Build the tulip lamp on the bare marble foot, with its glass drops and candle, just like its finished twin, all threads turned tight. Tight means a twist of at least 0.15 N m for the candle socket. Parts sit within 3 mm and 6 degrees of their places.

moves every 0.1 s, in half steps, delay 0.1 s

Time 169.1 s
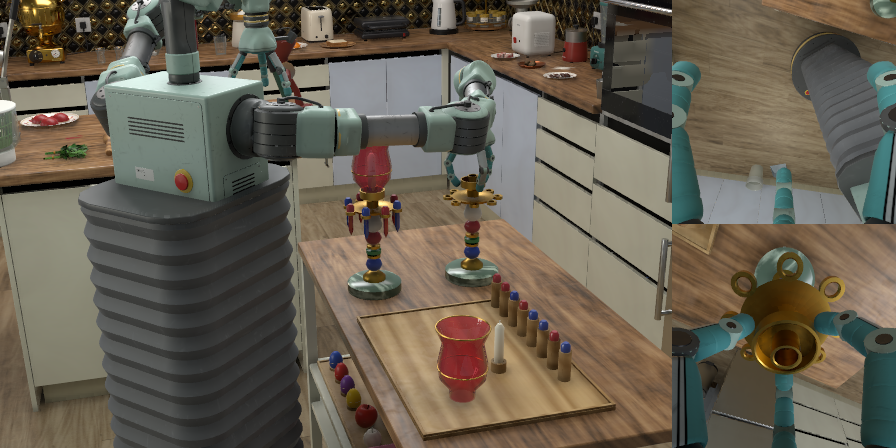C519 R574656751500600501468499595059t500463646i533518646m468519646e557605682 L449605794500600500583500444142t500582647i571459647m429459647e382562808

R496496498500366500500t500499500i501501500m498501500
R496496498500366500500t500498500
R498496499502366501500i501501500
R498496499502366501500t500498501m499500500
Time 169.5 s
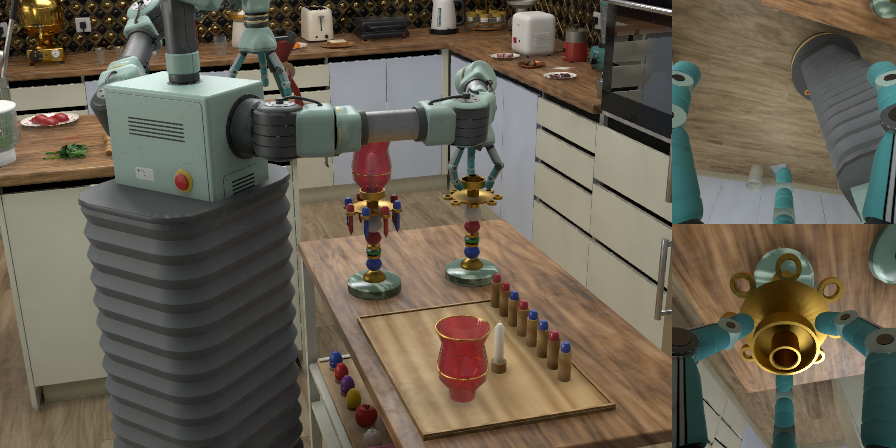C519 R574656751499600501407499536062t500462646i534519646m467520646e557600681 L449605794500600500583500444142t500582647i571459647m429459647e382562808

R498498499502366501500
R496496498501364498500
R496496500501364498500
R496496500501366498500
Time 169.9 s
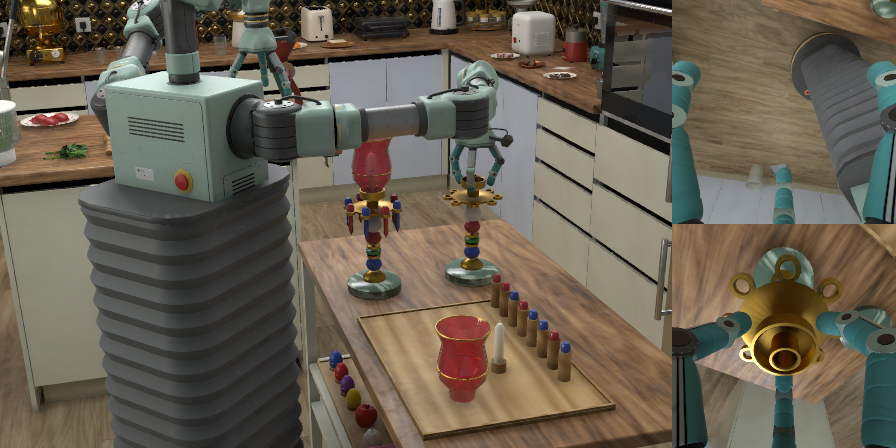C519 R574656751498600501405499468063t500460647i534520646m466520646e557598681 L449605794500600500583500444142t500582647i571459647m429459647e382562808

R496498500500366500500
R498496499500366500500
R498496499500366500500
R496496498500366500500
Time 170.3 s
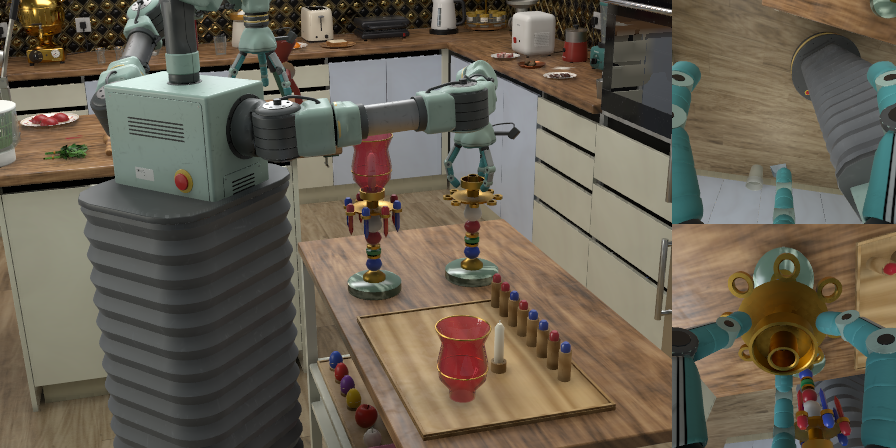C519 R574656751499600500455499411063t500460647i534520646m466520646e557595682 L449605794500600500583500444142t500582647i571459647m429459647e382562808

R496496500500366500500
R496496500500366500500
R496496500500366500500
R496498498500366500500
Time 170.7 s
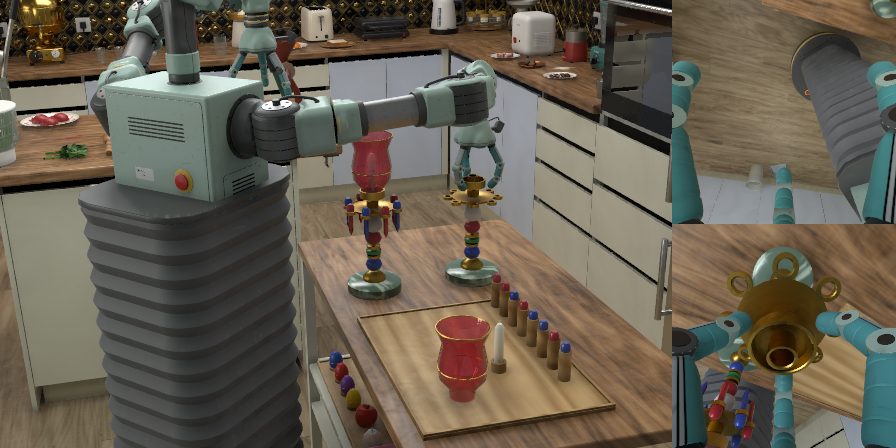C519 R574656751499600499531499405063t500460647i534520646m466520646e556592683 L449605794500600500583500444142t500582647i571459647m429459647e382562808

R496496498500364500500
R496496498500364500500
R496496498500366500500
R495496497502366501500
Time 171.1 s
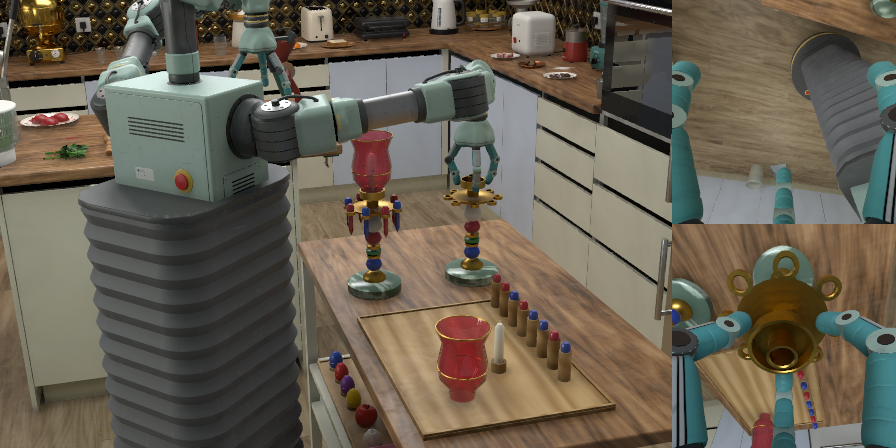C519 R574656751500600498593499464063t500460647i534520646m466520646e556589683 L449605794500600500583500444142t500582647i571459647m429459647e382562808

R496498498500366500500
R496498498500372500500
R496496498500410500500
R496496498500452500500
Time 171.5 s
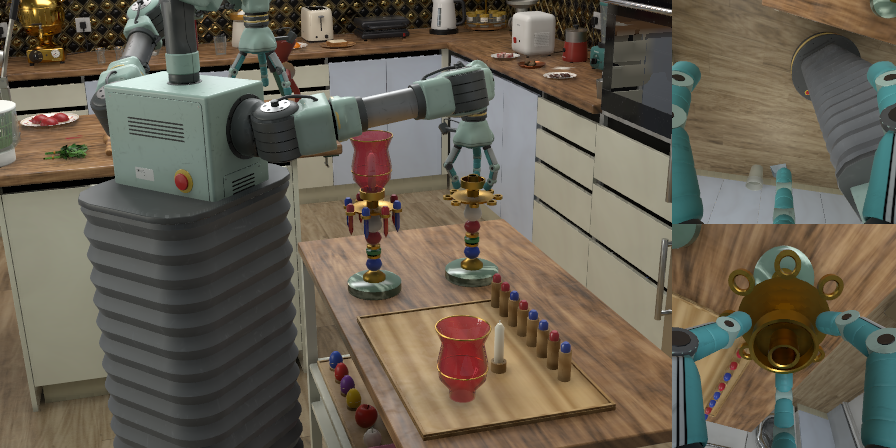C519 R574656751501600499595499531063t500460647i534520646m466520646e556587683 L449605794500600500583500444142t500582647i571459647m429459647e382562808

hold
hold
hold
R496498498500504500500t500504500i497498500m503498500
R496498498500510500500t500512500i490494500m510494500
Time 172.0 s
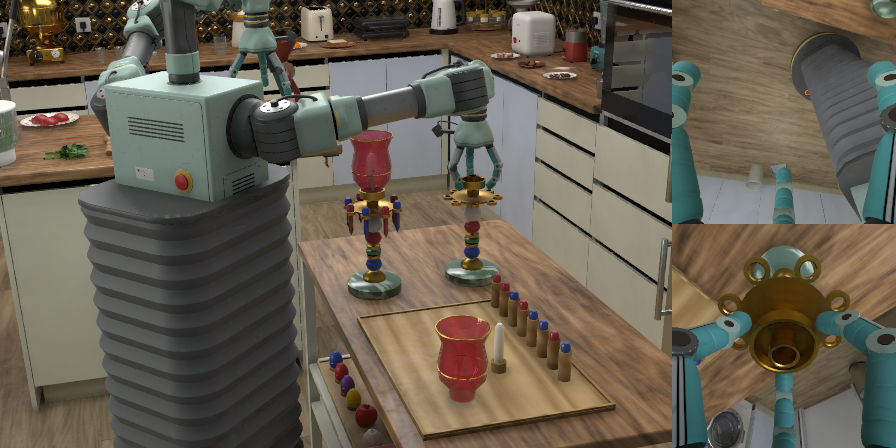C519 R574656751501600499586499550063t500460647i534520646m466520646e556587683 L449605794500600500583500444142t500582647i571459647m429459647e382562808

R496498498500522500500t500507498i492495498m508496498
R496496498500540500500t500500499i500501500m500500501
R498496499500572500500t500511497i487493496m512493496
R498496499500604500500t500522493i474486489m524485489
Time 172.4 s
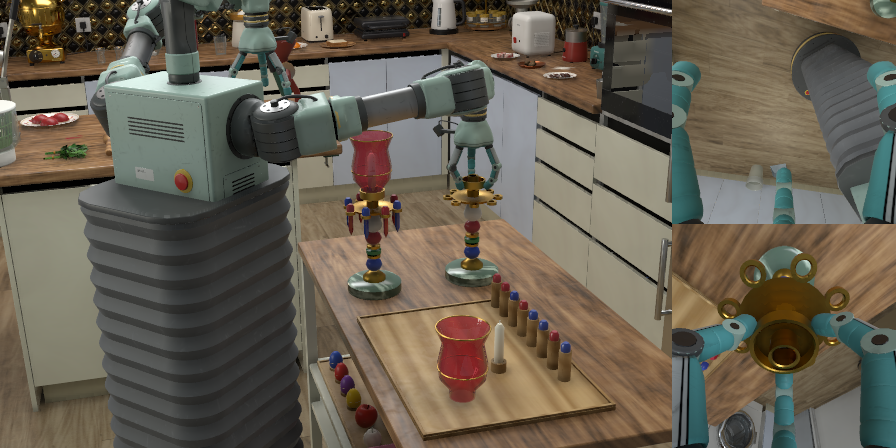C519 R573656751501600499591499541055t500465646i531518646m470518646e556587683 L449605794500600500583500444142t500582647i571459647m429459647e382562808

R498496499500626500500t500529489i466481482m533481482
R498496499501634498500
R498496499501636498500
R498496499501638498500
